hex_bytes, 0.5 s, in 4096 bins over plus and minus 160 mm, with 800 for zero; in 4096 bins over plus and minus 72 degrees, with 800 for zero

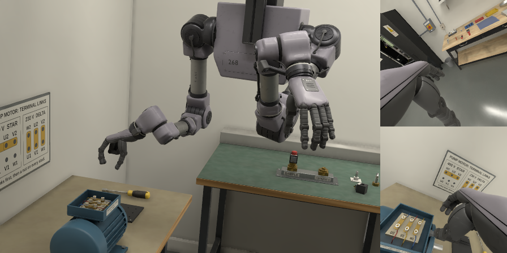R -236 564 1557, -20 97 -12, -91 -14 38, 42, tips 15 18 125, 23 76 125, 5 76 125, -11 40 66, -27 37 59. L 271 284 1053, 0 100 0, -24 0 97, 96, tips 15 12 123, 26 -105 124, 5 -106 125, -16 -106 122, -40 -102 103. Base. Camera 883, 2 26 97, 100 -7 0

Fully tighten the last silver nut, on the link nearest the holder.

76178D6007528E67FF7B2800800800800800800800800800800800800800800800800800800800800800000800800800800800800800800800800800800800800800800800800
